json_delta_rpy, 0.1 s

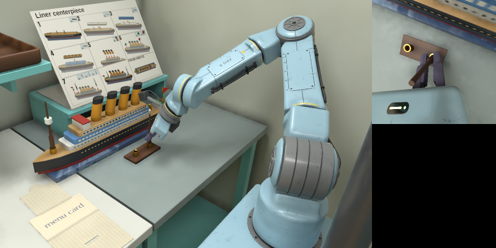R 518 -44 50, 50 29 -82, 50 -86 0, 11. Camera -53 577 571, 50 -71 -49, -79 -61 6

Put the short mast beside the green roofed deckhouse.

{"arm": {"position": {"x": 0.0, "y": 0.1, "z": 3.9}, "grip": 0.00}}
